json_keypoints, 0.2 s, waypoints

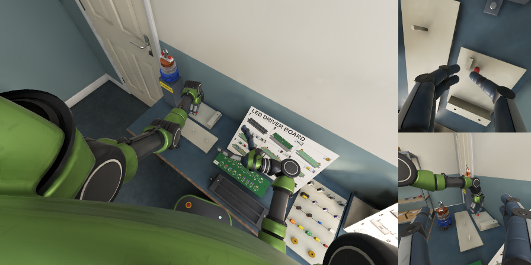R 418 -12 298, 53 85 0, 85 -53 0, 126, tips 0 -75 146, 12 74 147, -12 74 147. L 660 246 47, -21 3 -98, 97 -12 -22, 18, tips 0 18 145, 12 -17 147, -12 -17 147. Camera 94 21 925, 43 15 -89, 33 -94 0
{"right": {"points": [354.0, -113.8, 297.6, 355.6, 26.7, 297.6, 479.5, -50.7, 297.7], "thumb": [0.0, -74.9, 145.6], "index": [11.5, 73.7, 146.7], "middle": [-11.5, 73.7, 146.7]}, "left": {"points": [685.7, 242.7, 164.0, 678.3, 243.6, 42.7, 641.8, 248.1, 50.8], "thumb": [0.0, 17.9, 145.4], "index": [11.5, -16.8, 146.6], "middle": [-11.5, -16.7, 146.8]}}

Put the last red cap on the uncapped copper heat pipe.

{"right": {"points": [354.2, -113.7, 297.5, 355.8, 26.8, 297.6, 479.7, -50.6, 297.6], "thumb": [0.0, -74.8, 145.6], "index": [11.5, 73.6, 146.8], "middle": [-11.5, 73.6, 146.8]}, "left": {"points": [685.5, 242.8, 154.8, 678.4, 243.6, 33.6, 642.0, 248.0, 41.6], "thumb": [0.0, 17.8, 146.0], "index": [11.5, -16.6, 146.8], "middle": [-11.5, -17.2, 147.2]}}
